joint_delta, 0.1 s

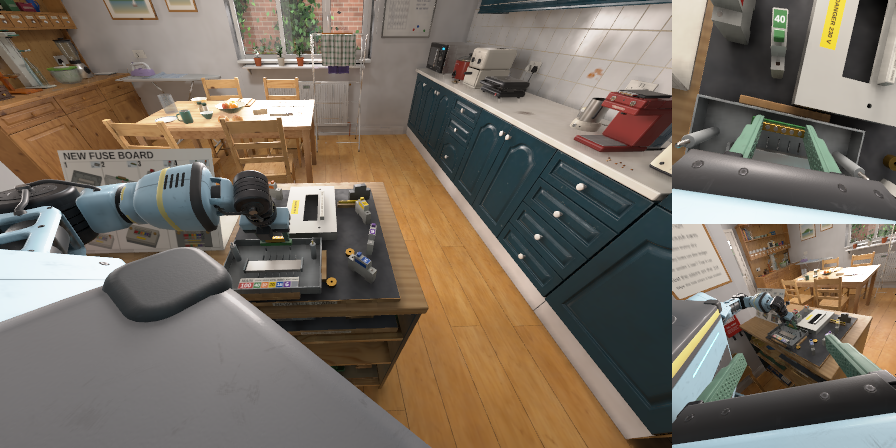R joints 70 52 -10 127 -57 70 -15, 355 -157 417, 7 96 -27, 100 -8 -2, 110. L joints 58 81 -49 123 -121 82 79, 414 446 76, 27 21 -94, 60 -80 -1, 55. Torso joints 465. Base. Head 35 42. Camera 144 48 530, 61 42 -67, 57 -82 0

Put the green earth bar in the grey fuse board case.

L496497497500494497503491
